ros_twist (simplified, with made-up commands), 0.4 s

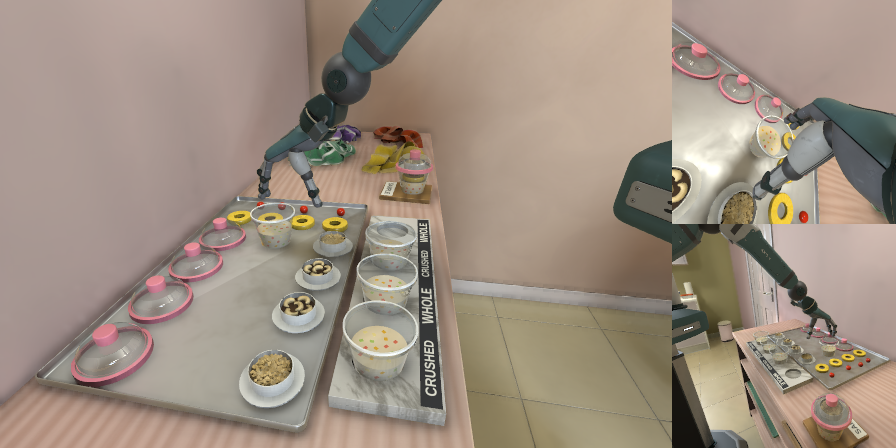R 493 501 113, 0 0 -100, 67 74 -1, 96, tips 15 -12 123, 21 106 124, 4 106 126. Base. Camera -125 596 375, 85 -25 -46, -30 -95 -2

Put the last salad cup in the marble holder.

twist: {linear: {x: 0.059, y: 0.068, z: -0.021}, angular: {x: 0.00, y: 0.00, z: 0.00}}
gripper: {position: 0.096}
thumb: {thumb_x: 0.000, thumb_y: 0.000, thumb_z: 0.000}
index: {index_x: 0.000, index_y: 0.000, index_z: 0.000}
middle: {middle_x: 0.000, middle_y: 0.000, middle_z: 0.000}
cmd_vel: {linear: {x: 0.000, y: 0.000}, angular: {z: 0.000}}
